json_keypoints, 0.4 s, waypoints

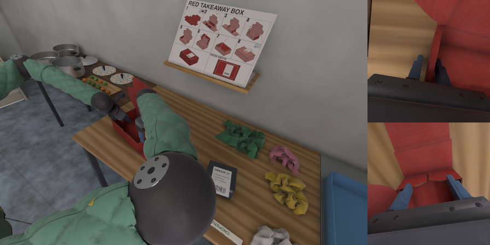R 742 -115 880, -1 0 -100, -100 2 1, 78. L 770 115 828, 55 5 -83, -2 -100 -8, 28. Base. Camera 394 -572 1475, 60 45 -66, 66 -75 8
{"right": {"points": [742.9, -114.7, 999.8, 791.3, -115.4, 879.5, 693.1, -113.8, 880.1]}, "left": {"points": [703.4, 108.6, 928.3, 769.2, 90.8, 826.6, 770.3, 138.4, 830.3]}, "base": [0.0, 0.0, 0.000]}

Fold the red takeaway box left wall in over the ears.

{"right": {"points": [742.1, -114.5, 989.7, 791.3, -115.7, 869.6, 692.5, -114.3, 869.8]}, "left": {"points": [707.0, 113.5, 932.3, 770.5, 101.1, 830.8, 771.2, 121.1, 830.8]}}
